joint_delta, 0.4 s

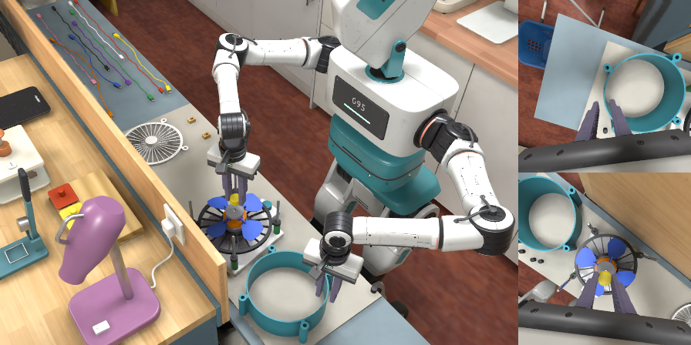R joints 105 18 -99 80 -74 88 -148, 503 -65 181, -1 0 -100, 48 -88 -1, 30. L joints 107 53 -111 101 -81 81 -107, 467 279 119, 0 0 -100, 47 -88 0, 26. Torso joints 343. Base. Camera 1010 739 1272, -41 -56 -72, -81 58 1

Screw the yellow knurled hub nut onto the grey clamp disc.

R496496498488494498479471 B500500500
